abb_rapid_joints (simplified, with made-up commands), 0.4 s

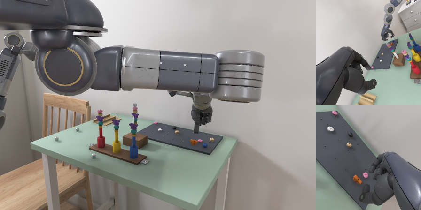R joints 58 86 -102 84 79 -41 13, 586 -282 69, 1 -1 -100, 95 30 1, 17, tips 16 24 106, 17 68 108, 6 43 74, -10 41 66, -21 39 60. L joints 57 40 -28 121 86 -98 -24, 399 183 242, 25 -36 -90, -51 74 -44, 14, tips 15 -27 125, 15 -68 126, 6 -44 74, -10 -40 66, -22 -39 60. Torso joints 531. Base. Camera -215 -558 391, 84 47 -26, 49 -87 2
T_ROB_R: MoveAbsJ [58.2,86.3,-101.5,83.6,78.7,-41.1,13.1], v10, fine, tool0;
T_ROB_R: g_MoveTo 17.3;
T_ROB_R: Set_thumb [16.5,23.6,106.4];
T_ROB_R: Set_index [17.0,68.4,108.0];
T_ROB_R: Set_middle [6.0,43.3,74.2];
T_ROB_R: Set_ring [-9.6,40.6,66.4];
T_ROB_R: Set_little [-21.4,39.3,59.7];
T_ROB_L: MoveAbsJ [57.2,39.5,-28.4,120.9,85.9,-98.4,-23.6], v10, fine, tool0;
T_ROB_L: g_MoveTo 14.0;
T_ROB_L: Set_thumb [15.2,-26.6,124.7];
T_ROB_L: Set_index [15.1,-67.7,125.5];
T_ROB_L: Set_middle [6.2,-43.5,73.7];
T_ROB_L: Set_ring [-9.8,-40.1,66.2];
T_ROB_L: Set_little [-21.6,-39.0,59.7];
Set_torso [531.4];
Set_base [0.0,0.0,0.0];

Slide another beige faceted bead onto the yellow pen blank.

T_ROB_R: MoveAbsJ [48.6,76.4,-91.3,52.5,99.4,-46.3,-32.3], v400, fine, tool0;
T_ROB_R: g_MoveTo 15.0;
T_ROB_R: Set_thumb [17.5,26.4,106.4];
T_ROB_R: Set_index [17.1,67.9,107.0];
T_ROB_R: Set_middle [6.0,44.3,74.2];
T_ROB_R: Set_ring [-9.6,40.6,65.4];
T_ROB_R: Set_little [-20.9,39.1,59.2];
T_ROB_L: MoveAbsJ [57.3,39.5,-28.4,121.0,86.0,-98.5,-23.6], v10, fine, tool0;
T_ROB_L: g_MoveTo 13.9;
T_ROB_L: Set_thumb [15.4,-26.6,124.7];
T_ROB_L: Set_index [14.9,-67.3,125.4];
T_ROB_L: Set_middle [6.1,-43.0,73.8];
T_ROB_L: Set_ring [-9.8,-39.9,65.9];
T_ROB_L: Set_little [-21.5,-39.0,59.8];
